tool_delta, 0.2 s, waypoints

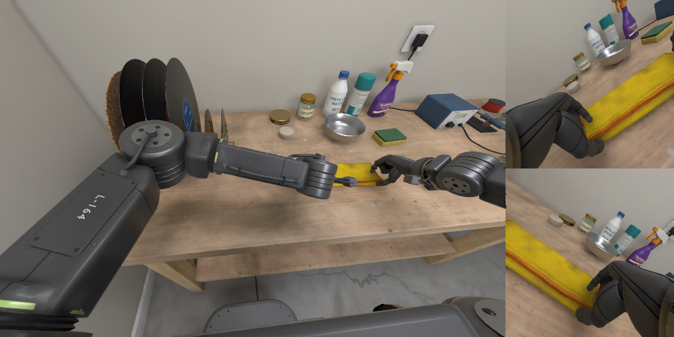R 377 429 343, -18 98 13, -2 -14 99, 19, tips 12 17 104, 12 62 105, 6 37 62, -9 34 55, -18 32 50. L 163 429 337, 17 97 14, 2 14 -99, 20, tips 12 -17 104, 12 -62 105, 5 -37 62, -8 -34 55, -18 -33 50. Camera 461, 0 75 66, 100 0 0

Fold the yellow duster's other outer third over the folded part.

R501461493513500502504t500496500i500503500m500500500r500500500l501500499 L501538492487500498503t500503500i500497500m499500500r500500501l500500500
